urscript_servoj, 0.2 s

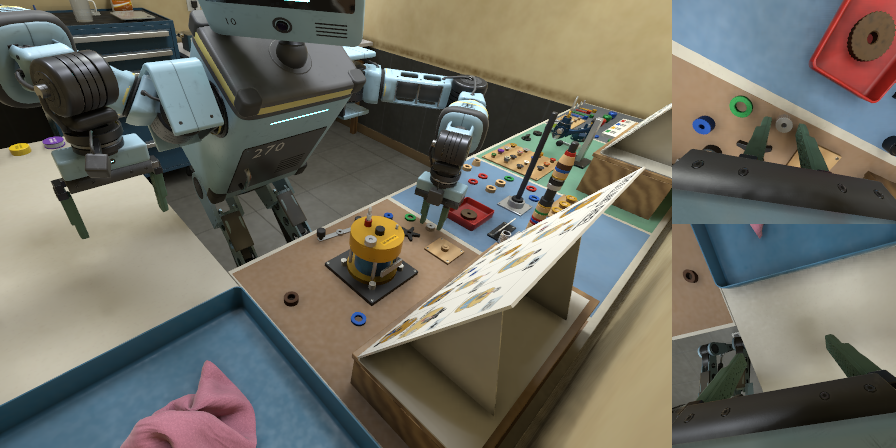R joints 68 128 -22 131 124 -82 20, 295 -439 211, 0 0 -100, 0 -100 0, 110. L joints 124 45 -95 112 -92 85 -8, 484 198 26, 0 0 -100, 97 26 0, 35. Torso joints 291. Base. Camera 862 -513 577, -57 55 -61, 66 75 6
servoj([1.1842, 2.2317, -0.3880, 2.2852, 2.1696, -1.4323, 0.3528]) # right
rq_move(0) # right
servoj([2.1645, 0.7910, -1.6637, 1.9612, -1.6110, 1.4849, -0.1374]) # left
rq_move(173) # left
set_torso([0.291])
set_base([0.000, 0.000, 0.0000])

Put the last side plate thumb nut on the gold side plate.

servoj([2.1470, 0.7908, -1.6680, 1.9530, -1.6209, 1.4696, -0.1443]) # left
set_base([0.000, 0.000, 0.0001])
